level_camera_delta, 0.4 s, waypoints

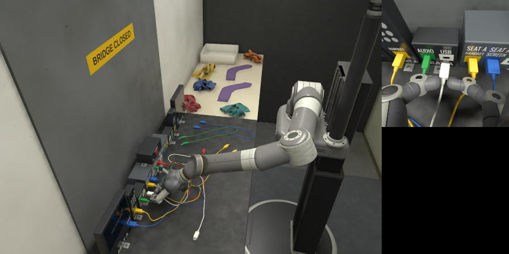R -198 1000 898, -75 66 6, 16 9 98, 9, tips 0 -19 160, 30 126 156, 0 12 160, -30 126 156. Camera 1047, -2 58 82, 100 3 0

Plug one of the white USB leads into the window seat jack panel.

R496500500499499502491t500517489i500500501m500478486r500500500
